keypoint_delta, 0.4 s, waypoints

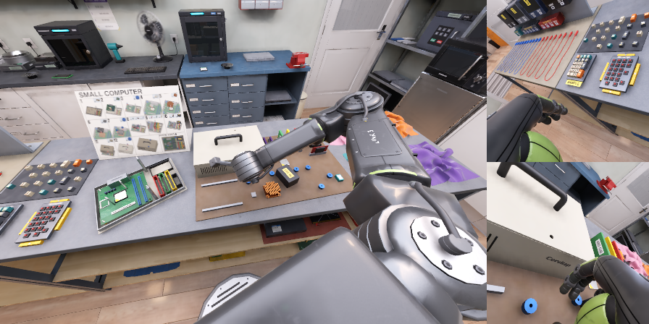R 44 492 379, 12 99 7, 24 -10 96, 36, tips 15 21 124, 24 72 125, 6 73 125, -10 40 66, -21 39 60. L -568 351 -11, 1 100 0, 89 -1 -46, 96, tips 15 12 123, 21 -106 124, 4 -106 125, -13 -107 122, -28 -104 102. Base. Head -28 48. Camera 571, 0 74 67, 100 0 0

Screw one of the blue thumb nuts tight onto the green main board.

R516510508460498485484507487t499500500i500500500m500500500r500500501l500500500 L500500500500500500500500500 B500500500
